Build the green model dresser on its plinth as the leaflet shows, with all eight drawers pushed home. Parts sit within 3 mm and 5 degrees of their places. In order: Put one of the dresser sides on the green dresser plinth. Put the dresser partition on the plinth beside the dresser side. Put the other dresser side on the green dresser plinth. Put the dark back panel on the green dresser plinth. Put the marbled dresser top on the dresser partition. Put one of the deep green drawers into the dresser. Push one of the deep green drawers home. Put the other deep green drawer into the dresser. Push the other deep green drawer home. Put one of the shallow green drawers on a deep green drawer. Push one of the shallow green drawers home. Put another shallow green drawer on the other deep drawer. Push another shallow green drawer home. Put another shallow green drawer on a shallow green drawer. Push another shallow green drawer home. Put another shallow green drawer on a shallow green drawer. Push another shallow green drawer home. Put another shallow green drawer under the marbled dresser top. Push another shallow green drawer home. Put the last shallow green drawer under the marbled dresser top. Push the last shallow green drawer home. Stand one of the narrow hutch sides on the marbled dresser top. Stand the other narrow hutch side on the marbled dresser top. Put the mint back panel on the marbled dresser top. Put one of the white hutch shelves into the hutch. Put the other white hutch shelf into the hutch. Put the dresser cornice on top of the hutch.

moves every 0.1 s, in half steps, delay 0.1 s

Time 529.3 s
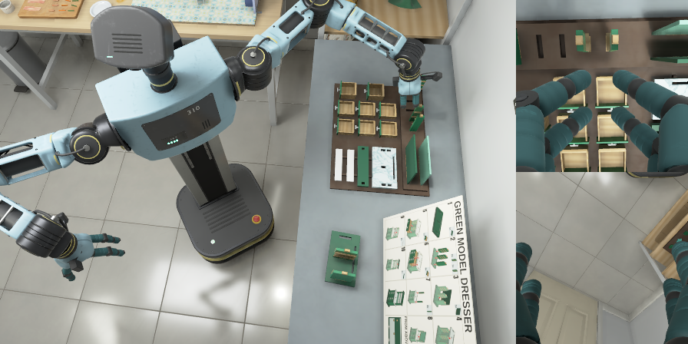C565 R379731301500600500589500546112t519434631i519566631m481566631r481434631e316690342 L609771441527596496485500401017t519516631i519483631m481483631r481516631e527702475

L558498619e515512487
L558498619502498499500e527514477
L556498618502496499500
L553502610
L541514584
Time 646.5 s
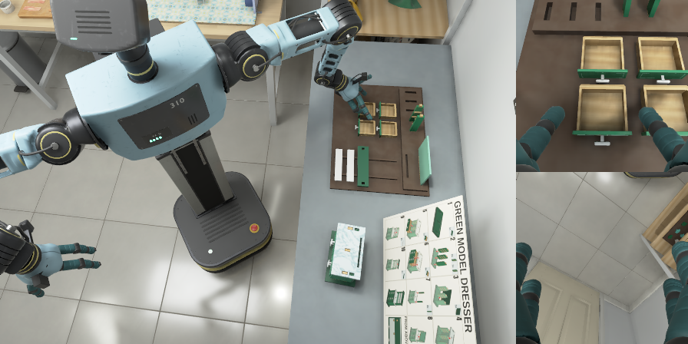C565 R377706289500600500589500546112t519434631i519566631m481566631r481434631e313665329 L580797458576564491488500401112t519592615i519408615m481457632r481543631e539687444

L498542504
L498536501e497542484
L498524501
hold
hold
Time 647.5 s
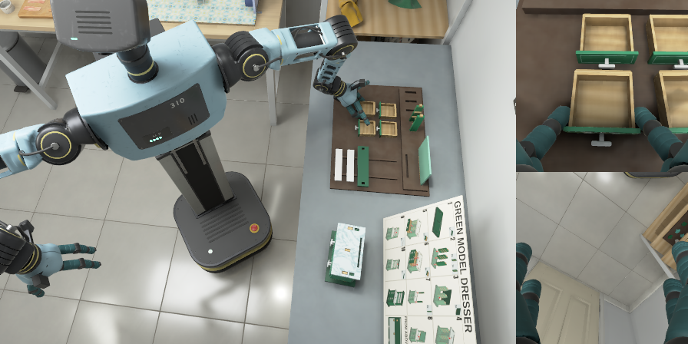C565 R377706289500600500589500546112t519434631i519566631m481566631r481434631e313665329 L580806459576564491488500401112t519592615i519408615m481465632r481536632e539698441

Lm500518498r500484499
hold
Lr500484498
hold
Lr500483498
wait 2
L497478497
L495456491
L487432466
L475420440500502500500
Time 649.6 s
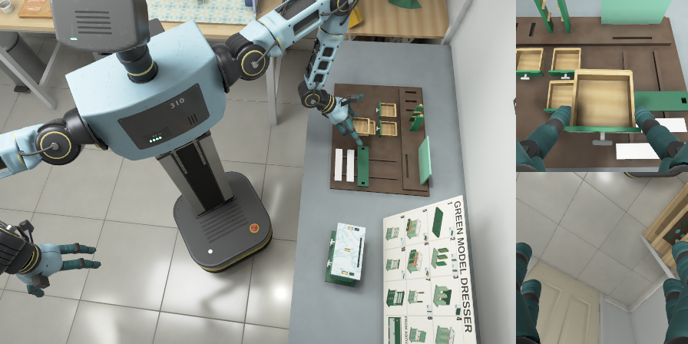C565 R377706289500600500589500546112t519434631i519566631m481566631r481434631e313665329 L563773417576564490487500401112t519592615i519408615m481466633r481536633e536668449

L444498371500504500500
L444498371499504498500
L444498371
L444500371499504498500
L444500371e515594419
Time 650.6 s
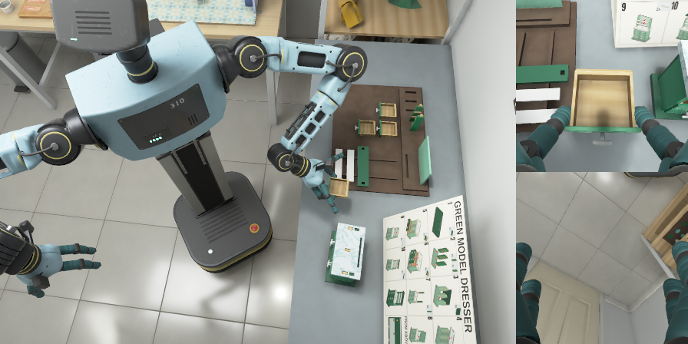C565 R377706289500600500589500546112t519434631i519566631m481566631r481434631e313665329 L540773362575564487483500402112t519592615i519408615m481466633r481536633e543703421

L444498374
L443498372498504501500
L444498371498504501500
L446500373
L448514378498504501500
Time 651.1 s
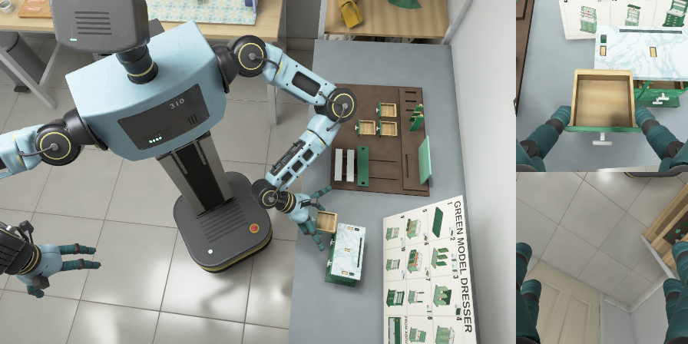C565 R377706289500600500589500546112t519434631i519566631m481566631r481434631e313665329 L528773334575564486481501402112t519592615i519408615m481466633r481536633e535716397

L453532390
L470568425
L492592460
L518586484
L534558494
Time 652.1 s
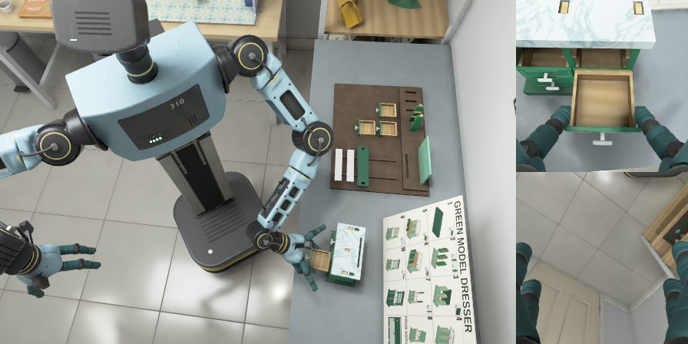C565 R377706289500600500589500546112t519434631i519566631m481566631r481434631e313665329 L524790312575565484479500402112t519592615i519408615m481466633r481536633e520723380

hold
hold
hold
L504498505
hold
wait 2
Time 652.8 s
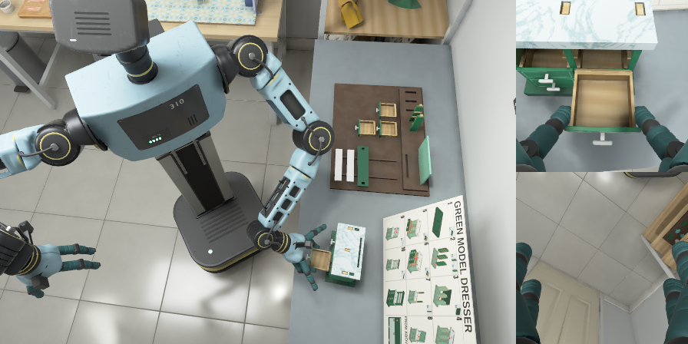C565 R377706289500600500589500546112t519434631i519566631m481566631r481434631e313665329 L525790312575565484479500402112t519592615i519408615m481466633r481536633e521723380

L507500502
L514500501498498501500
L521500500
L523500499
L524500498
L524498498
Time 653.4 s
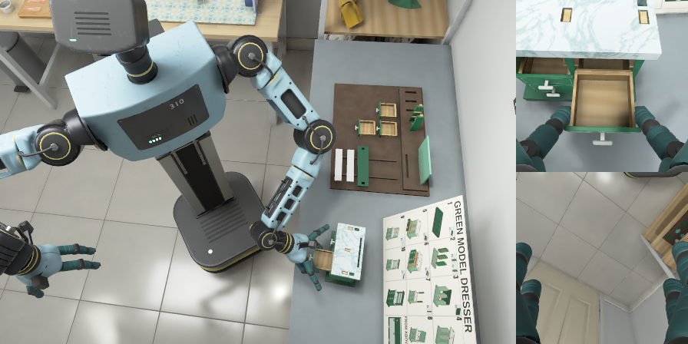C565 R377706289500600500589500546112t519434631i519566631m481566631r481434631e313665329 L527790312574565485480499402112t519592615i519408615m481466633r481536633e522722381

L527498498
L527498498
L521500497
hold
hold
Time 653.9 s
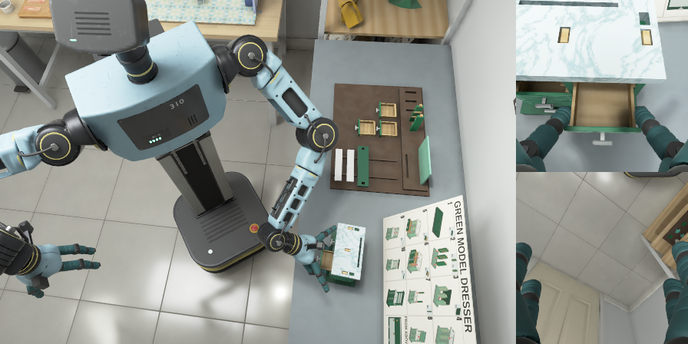C565 R377706289500600500589500546112t519434631i519566631m481566631r481434631e313665329 L533790311575565485480500402112t519592615i519408615m481466633r481536633e523721381

L500498503
hold
hold
Lm500489500r500510500
Lm500482499r500515499
Lm500480498r500519498
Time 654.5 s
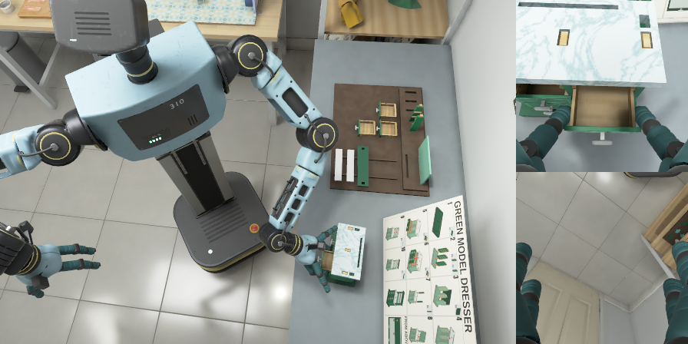C565 R377706289500600500589500546112t519434631i519566631m481566631r481434631e313665329 L533790311575565485480499402112t519592615i519408615m481463633r481539633e523721381

Li500501501m500492499r500506499
Lm500504501r500496501
Lm500509501r500492501
Lr500493501
hold
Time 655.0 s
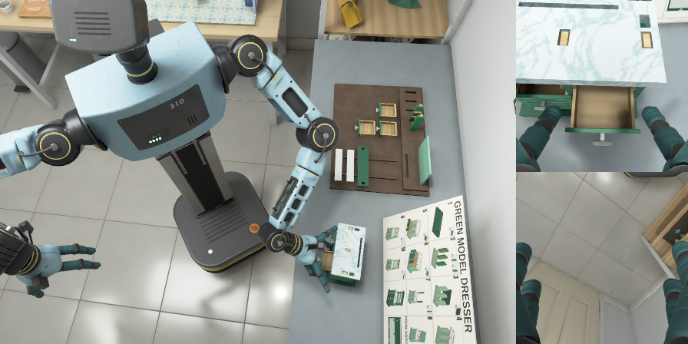C565 R377706289500600500589500546112t519434631i519566631m481566631r481434631e313665329 L533790311575565485480499402112t519592615i519408615m481455633r481545633e523721381

Li500501500m500502500
hold
Li500502501m500501500
Li500501501
Li500497498
Li500495496
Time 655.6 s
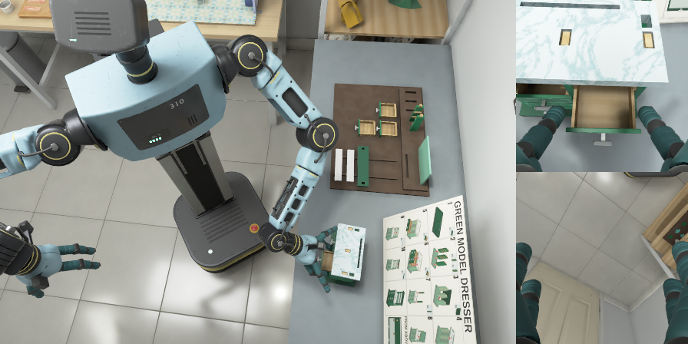C565 R377706289500600500589500546112t519434631i519566631m481566631r481434631e313665329 L533790311575565485480499402112t519592615i519409616m481458633r481543633e523721381

Li500495495
L500500503i500500499
L488500505499502493500i500502502m500500499r500500499
L471500506498502483500i500503503m500499499
L458500510498502476500
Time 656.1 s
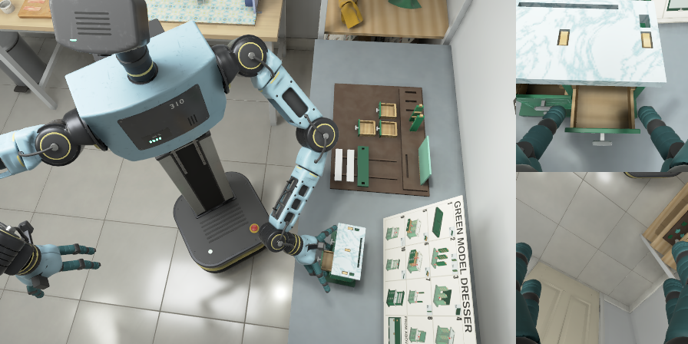C565 R377706289500600500589500546112t519434631i519566631m481566631r481434631e313665329 L533790311575564484480500402112t519592615i519407614m481458632r481542633e523721381

L454500511495502473500m500499499r500501499
L457500502494500471500
L465500493494500471500
L476502481495500473500
L486502475495500475500
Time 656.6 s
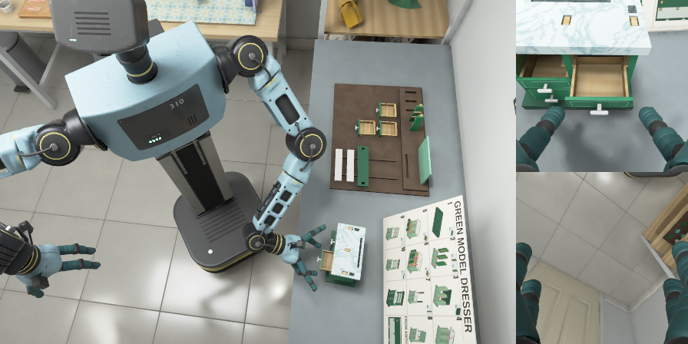C565 R377706289500600500589500546112t519434631i519566631m481566631r481434631e313665329 L524790311586548482479500402112t519592615i519408615m481457631r481543632e515726376

L499502477495500478500
L511500485494500484500
L523500493
L532498494499502496500
L539498496
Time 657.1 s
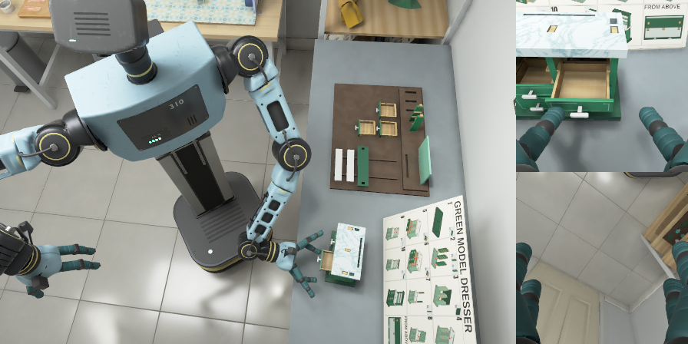C565 R377706289500600500589500546112t519434631i519566631m481566631r481434631e313665329 L524790307592535481479500402112t519592615i519408615m481457631r481543631e506727372

L540498494
L533500495
L526500496
L518500500
L514498501
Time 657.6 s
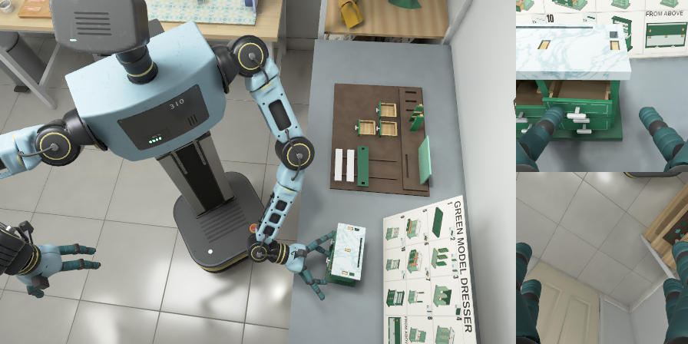C565 R377706289500600500589500546112t519434631i519566631m481566631r481434631e313665329 L531790305592534480479501402112t519592615i519408615m481457631r481543631e508726372

hold
hold
hold
L488496505501500507500m500499500
L475488511502500514500
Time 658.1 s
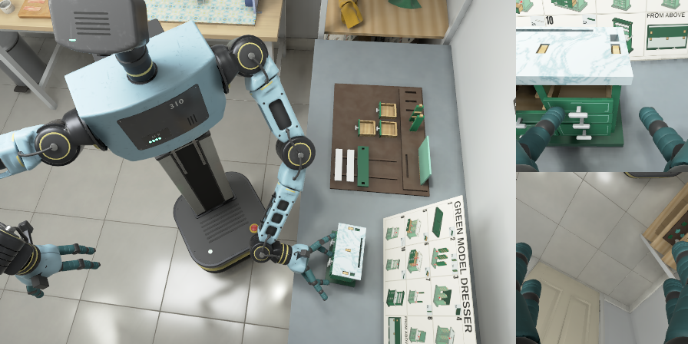C565 R377706289500600500589500546112t519434631i519566631m481566631r481434631e313665329 L533790305592534480479501402112t519592615i519408615m481457631r481543631e509726372

L469474519504500523500
L471462525505500527500
L478460524507500526500
L486468520505500522500
L492480512
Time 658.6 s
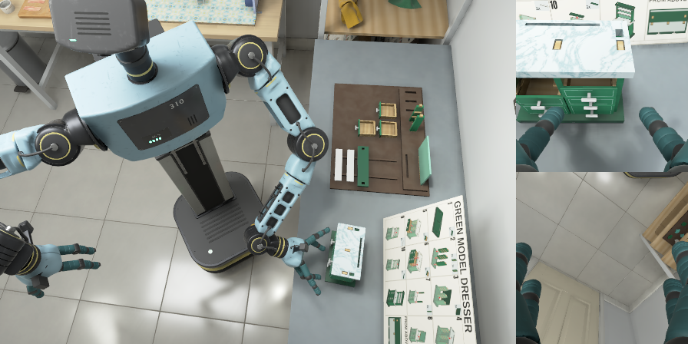C565 R377706289500600500589500546112t519434631i519566631m481566631r481434631e313665329 L527784308585550481478500402112t519592615i519408615m481457631r481543631e517723376

hold
hold
hold
hold
L510494523
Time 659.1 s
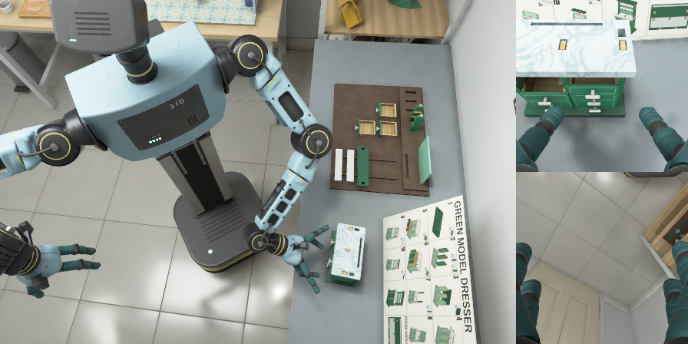C565 R377706289500600500589500546112t519434631i519566631m481566631r481434631e313665329 L526783309583553482479500402112t519592615i519408615m481457631r481543631e519722377

L519488547500498503500
L532482580
L542478601500496503500
L547474616
L549472621501496502500
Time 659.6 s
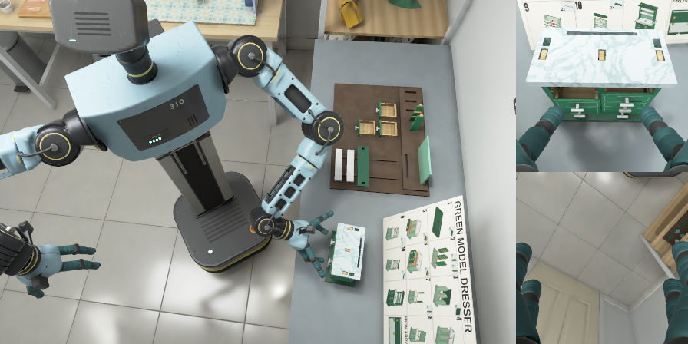C565 R377706289500600500589500546112t519434631i519566631m481566631r481434631e313665329 L531780322582554482479500402112t519592615i519408615m481457631r481543631e527720386

L549474624503496503500
L549476624503496503500
L550482626501496504500
L550484626
L550490626503496503500
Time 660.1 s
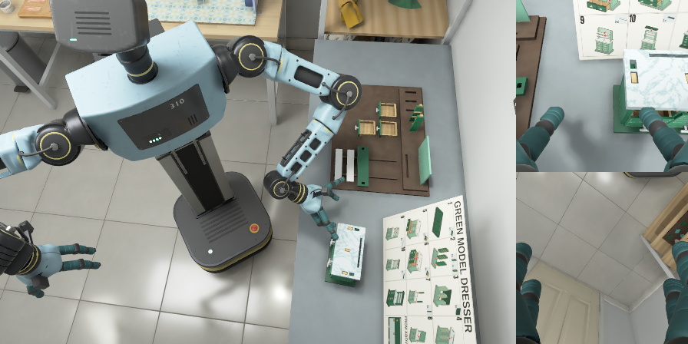C565 R377706289500600500589500546112t519434631i519566631m481566631r481434631e313665329 L542775348581557484481500402112t519592615i519408615m481457631r481543631e540711407

L549492624503496503500
L549498624503496503500
L549498624500496503500
L549500624500496503500
L549500624501496504500
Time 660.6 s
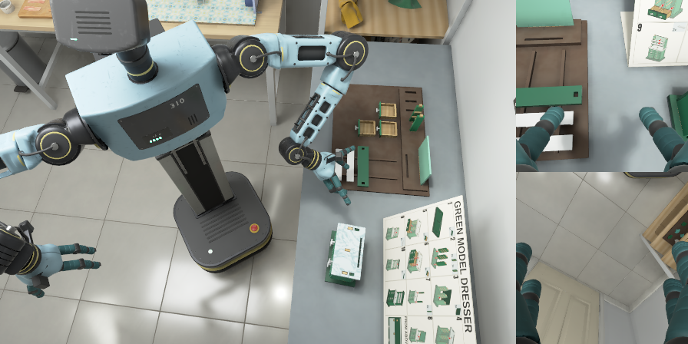C565 R377706289500600500589500546112t519434631i519566631m481566631r481434631e313665329 L552774374580559486483499401112t519592615i519408615m481457631r481543631e543697429

L549504624
L547510626503496503500
L548518623501496504500
L546524621
L546532618501496504500
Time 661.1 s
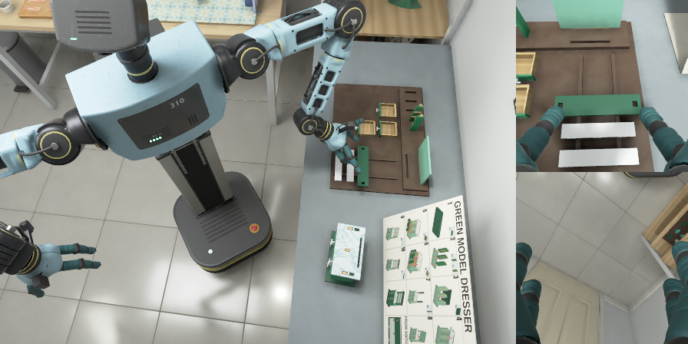C565 R377706289500600500589500546112t519434631i519566631m481566631r481434631e313665329 L563776400578561488485500401112t519592615i519408615m481457631r481543631e540681443

L544540618
L545546617501496504500
L544546615
L543546614501496504500
L540548608
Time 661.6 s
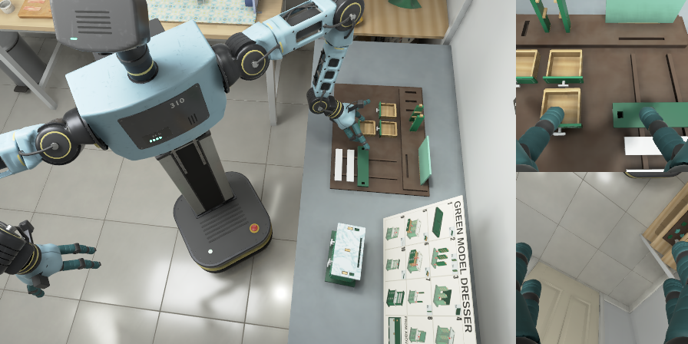C565 R377706289500600500589500546112t519434631i519566631m481566631r481434631e313665329 L573785424577563490487499401112t519592615i519408615m481457631r481543631e539676446

L529548580
L518546548
L504532520501498502500
L500516506
hold
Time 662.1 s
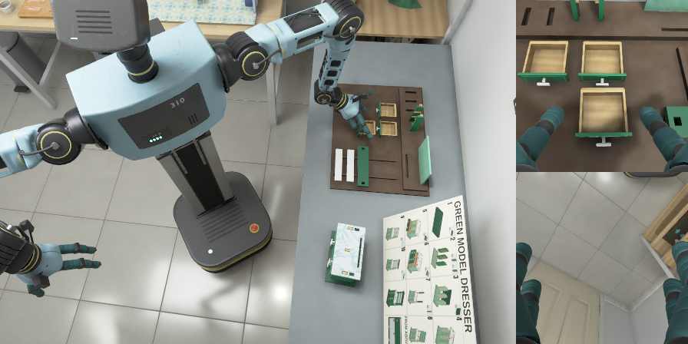C565 R377706289500600500589500546112t519434631i519566631m481566631r481434631e313665329 L578794437576564491488499401112t519592615i519408615m481457631r481543631e540683444

hold
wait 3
L497500500
L496500498
hold
hold
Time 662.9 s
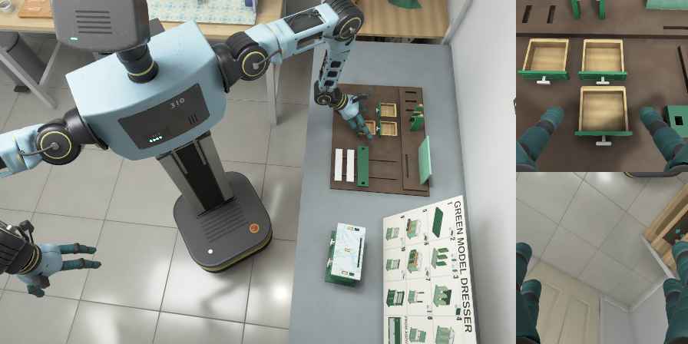C565 R377706289500600500589500546112t519434631i519566631m481566631r481434631e313665329 L577794437576564491489500401112t519592615i519408615m481457631r481543631e540683444

hold
L499514498
L500530497500498500500
L500544497
L500546497
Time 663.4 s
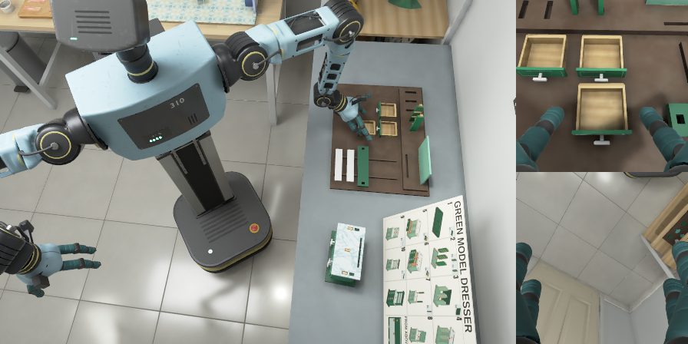C565 R377706289500600500589500546112t519434631i519566631m481566631r481434631e313665329 L577798437576564492489500401112t519592615i519408615m481457631r481543631e540685443

L499544498
L499536498
L497524500
hold
hold
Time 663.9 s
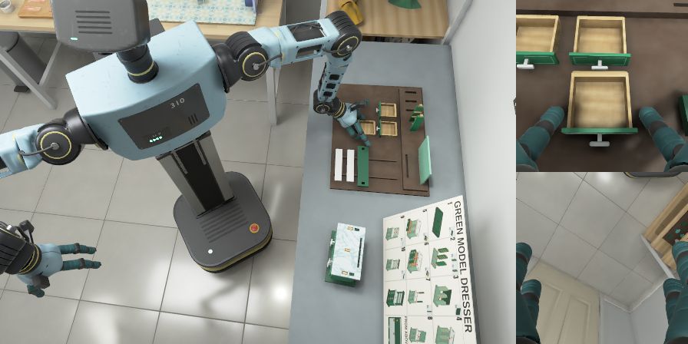C565 R377706289500600500589500546112t519434631i519566631m481566631r481434631e313665329 L577806436576564492490500401112t519592615i519408615m481457631r481543631e540694440

hold
Lm500508500r500492500
Lm500516501r500483500
Lm500515500r500484500
Lm500514500r500485500
Lm500517498r500483498
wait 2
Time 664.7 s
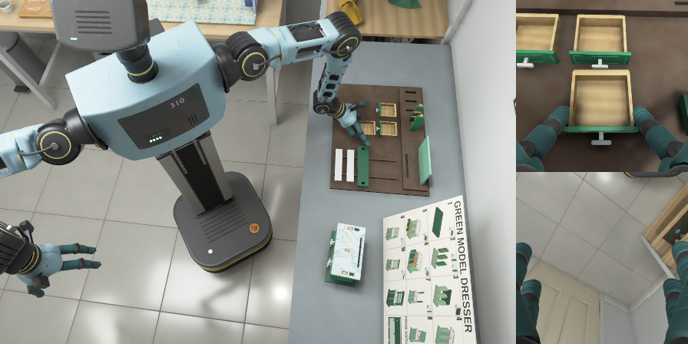C565 R377706289500600500589500546112t519434631i519566631m481566631r481434631e313665329 L577806436576564492490500401112t519592615i519408615m481464632r481535633e540694440

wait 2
L500482500
L496464493
L483452467
L465454435
L452464407500502500500
L444472392
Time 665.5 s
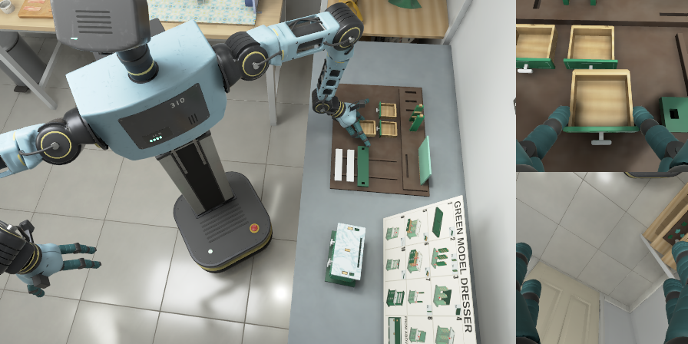C565 R377706289500600500589500546112t519434631i519566631m481566631r481434631e313665329 L575799432576564492490500401112t519592615i519408615m481464632r481535633e540688442

L441478385500504500500
L441482385500504500500
L441484385499504498500
L441484385500504500500e508536464
L441482385499506498500
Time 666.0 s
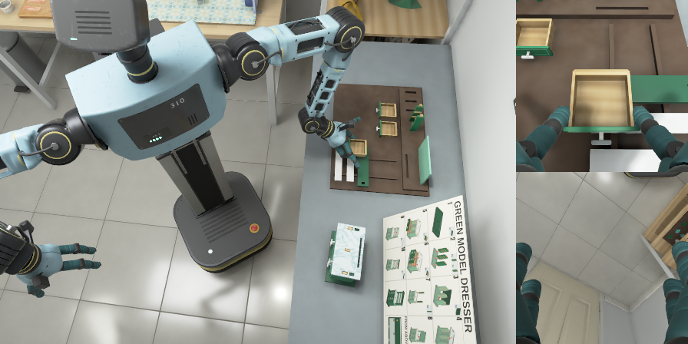C565 R377706289500600500589500546112t519434631i519566631m481566631r481434631e313665329 L563794408576565491488501401112t519592615i519408615m481464632r481535633e541690439

L441482385
L440484388
L441484385498504501500
L441484385498504501500
L441484385498506501500
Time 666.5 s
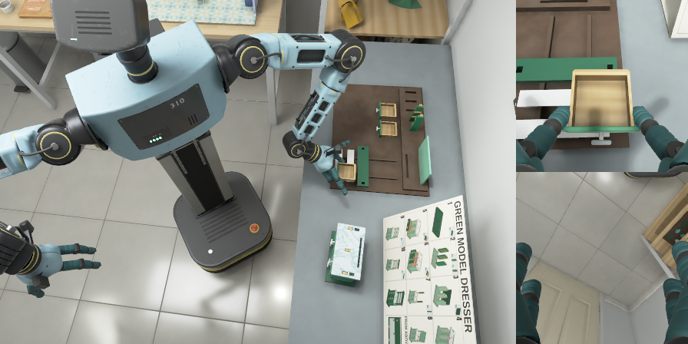C565 R377706289500600500589500546112t519434631i519566631m481566631r481434631e313665329 L550791384576564489485501401112t519592615i519408615m481464632r481535633e542700429

L439486386
L439488386499506498500
L439490386
L439492386499504498500
L439494386498504501500
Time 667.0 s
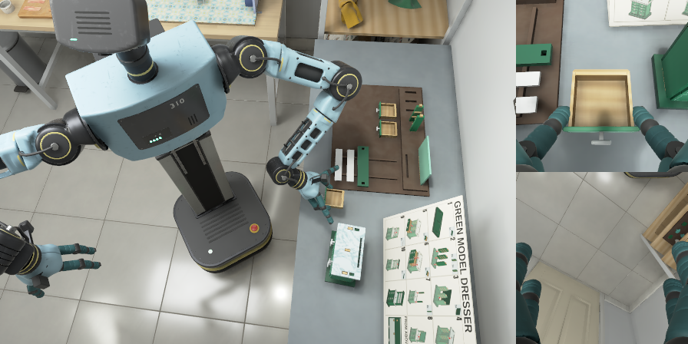C565 R377706289500600500589500546112t519434631i519566631m481566631r481434631e313665329 L538788359575564486482500402112t519592615i519408615m481464632r481535633e540711413

L440498388498504501500e462536404
L447500390498504501500
L459502398500504500500
L487506427
L513510457
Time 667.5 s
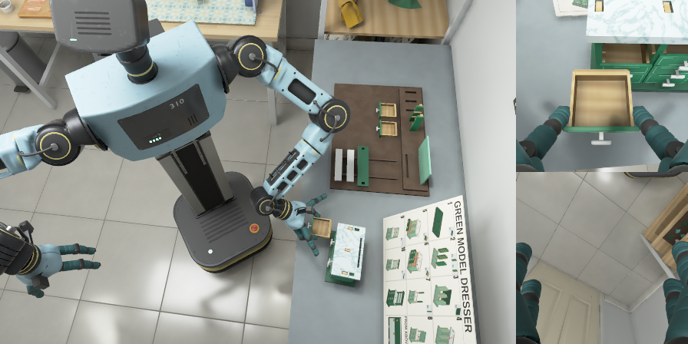C565 R377706289500600500589500546112t519434631i519566631m481566631r481434631e313665329 L526788335575564485480500402112t519592615i519408615m481464632r481535633e531719393

L522510486498502501500
L516506497
hold
hold
hold
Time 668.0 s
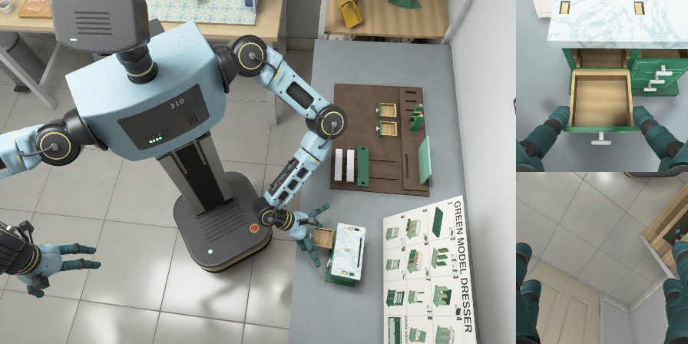C565 R377706289500600500589500546112t519434631i519566631m481566631r481434631e313665329 L528790329575564484479500402112t519592615i519408615m481464632r481535633e530720390

L508498501
L516498500
L521498497500502500500
L521498497
L524498498
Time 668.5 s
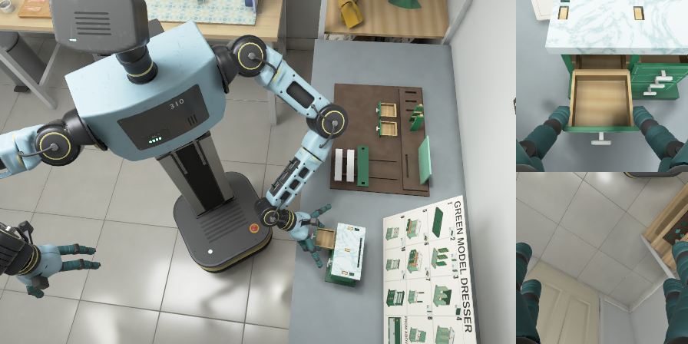C565 R377706289500600500589500546112t519434631i519566631m481566631r481434631e313665329 L530790328575564484478500402112t519592615i519408615m481464632r481535633e531719391

L524498498
L529500496
L529500496
hold
hold
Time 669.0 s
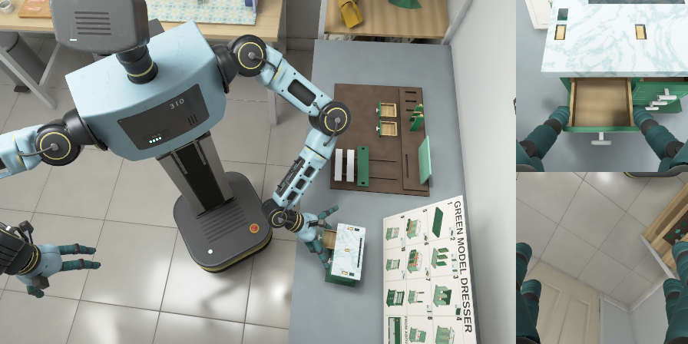C565 R377706289500600500589500546112t519434631i519566631m481566631r481434631e313665329 L535790327575564483478501403112t519592615i519408615m481464632r481535633e532717392

hold
L501498502
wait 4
L501500504
hold
hold
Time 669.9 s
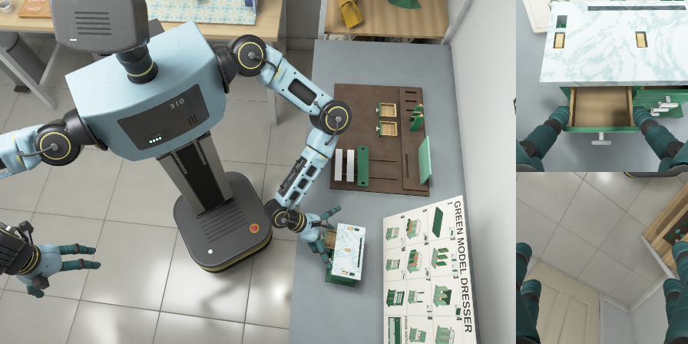C565 R377706289500600500589500546112t519434631i519566631m481566631r481434631e313665329 L537790327575564483478500403112t519592615i519408615m481464632r481535633e533717392

hold
Lm500494500r500508500
Lm500488500r500515499
Lm500484499r500520498
Lt499500500m500491499r500510499
Lt499499500m500501500r500498500
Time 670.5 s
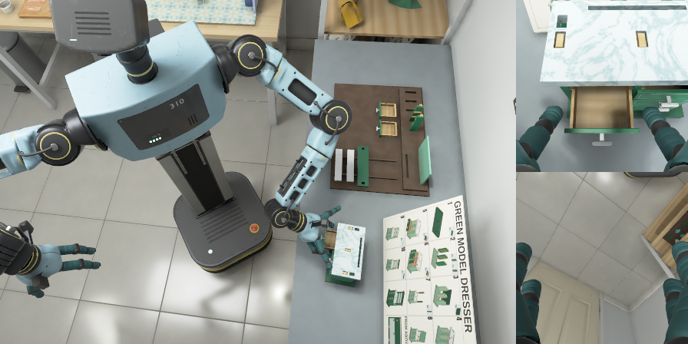C565 R377706289500600500589500546112t519434631i519566631m481566631r481434631e313665329 L537790327575564483478500403112t519592615i519408615m481453632r481549632e533717392

Lt499498501m500506500r500492501
Lt501500500
Lm500504500
Lt502502499r500498500
hold
Lr500499500
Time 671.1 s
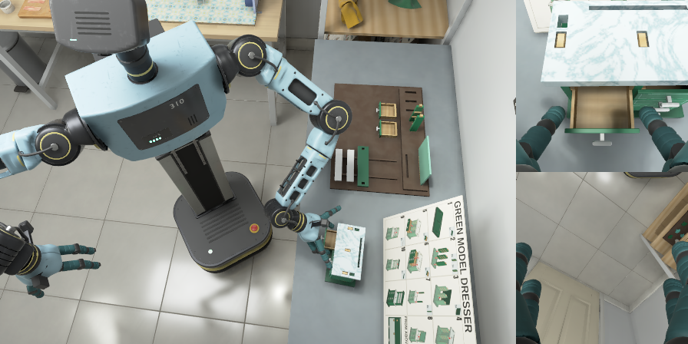C565 R377706289500600500589500546112t519434631i519566631m481566631r481434631e313665329 L537790327575564483478500403112t519593614i519408615m481458632r481543632e533717392

Lt500499500
Lt499498501
Lt498497501
L493500504499498496500t497498502
L480502507497498490500
L465502512494498481500t499503498
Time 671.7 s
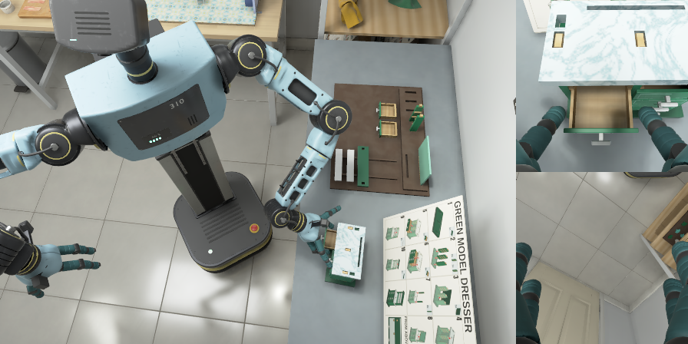C565 R377706289500600500589500546112t519434631i519566631m481566631r481434631e313665329 L536789327575564483478500403112t518590617i519408615m481458632r481543632e532717392

L456502514495498475500t501502499
L456500517494498471500t502501499m500499499r500500499
L466500522494500471500
L481500530494500471500
L495502534495500473500
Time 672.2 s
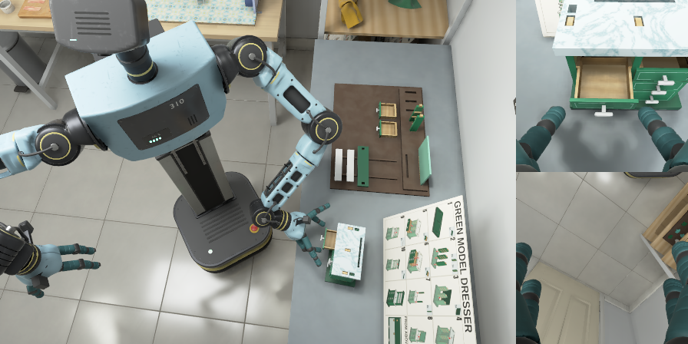C565 R377706289500600500589500546112t519434631i519566631m481566631r481434631e313665329 L529790330585550482479500402112t518592615i519408615m481458631r481542632e526723388

L506504532496500477500
L514502519497500481500
L524500506497500487500
L530500498
L536500496
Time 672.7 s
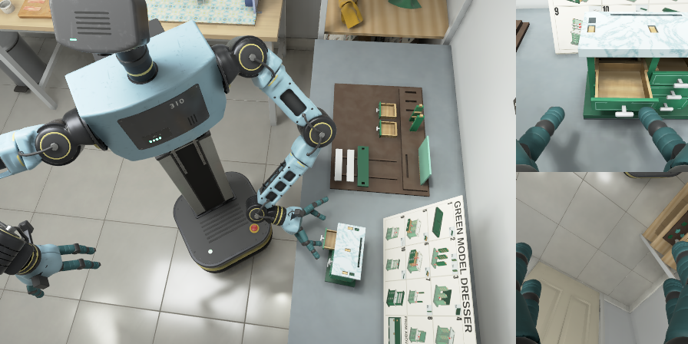C565 R377706289500600500589500546112t519434631i519566631m481566631r481434631e313665329 L530790334591535480479500402112t518592615i519408615m481457631r481542631e524725388

L540500494
L537498494
L530498495
L521498497
L516500500
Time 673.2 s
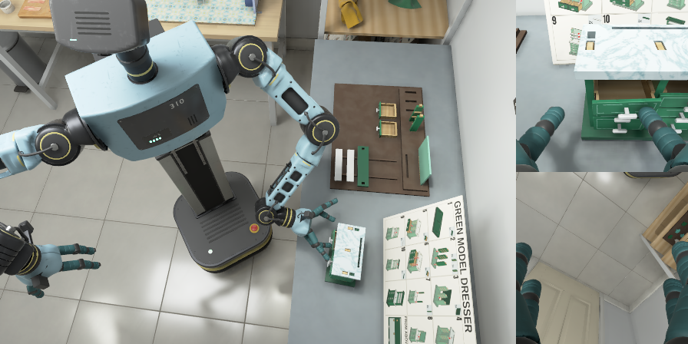C565 R377706289500600500589500546112t519434631i519566631m481566631r481434631e313665329 L537790333592534480479500402112t518592615i519408615m481457631r481542631e526724389

hold
hold
Lr500501499
hold
Lr500502499
hold
